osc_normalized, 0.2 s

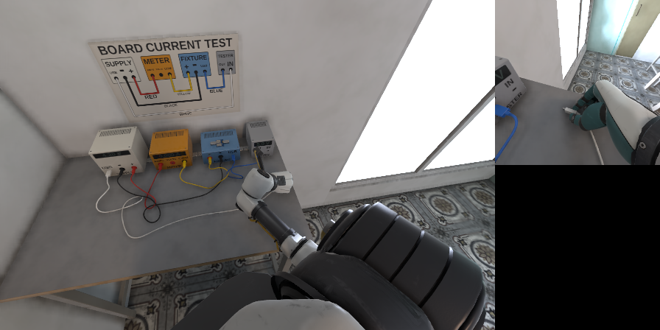R 364 -470 15, 44 -27 -85, -52 -85 0, 0, tips 16 35 125, 16 56 127, 6 44 75, -10 40 66, -21 39 59. Base. Head -40 49. Camera 51 -54 685, 50 -42 -75, -64 -77 0

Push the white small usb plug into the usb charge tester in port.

[0.000, 0.000, 0.000, 0.000, 0.000, 0.000, 0.99, 0.005, 0.036, -0.016, 0.011, -0.047, -0.020, -0.003, 0.000, -0.018, 0.000, -0.004, -0.019, 0.005, 0.006, -0.012, 0.000, 0.000, 0.000, 0.000, 0.000]
